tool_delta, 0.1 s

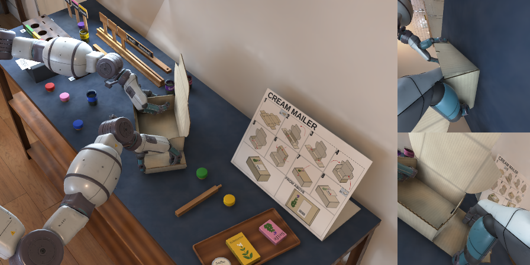R -148 1302 1134, 3 100 2, 96 -3 26, 84, tips 21 5 153, 30 108 155, 5 110 155. L -143 1288 1427, 83 50 25, -20 -15 97, 5, tips 21 -43 152, 29 -70 152, 6 -67 153. Base. Camera 1324, 0 71 70, 100 0 0

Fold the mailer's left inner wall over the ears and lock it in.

R499503507502499501501t500501500i500502499m499501500 L512500504506500490495t502483494i500503499m500503499 B500500500
